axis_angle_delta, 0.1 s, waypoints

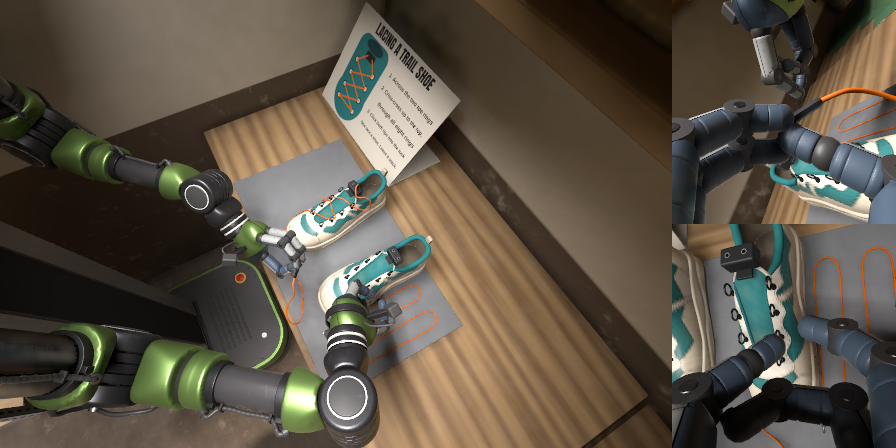R 473 -298 188, 57 25 -79, 3 -96 -28, 0, tips 0 -8 145, 12 18 147, -12 -21 97. L 382 -181 215, 56 -83 4, -35 -28 -89, 0, tips 0 5 128, 12 -3 131, -12 -2 130. Base. Camera 356 -367 800, 19 36 -91, 88 -47 0

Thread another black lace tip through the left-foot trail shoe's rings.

right position: -1.7 7.9 -2.6; rotation: 0.20 0.11 0.97 13.2; thumb: 0.0 0.0 0.0; index: 0.0 0.0 0.0; middle: 0.0 0.0 0.0
left position: 3.3 2.4 -6.0; rotation: -0.67 0.38 0.64 13.9; thumb: 0.0 -0.1 -0.1; index: 0.0 0.2 -0.1; middle: 0.0 0.2 -0.1
base: -0.1 0.0 0.0
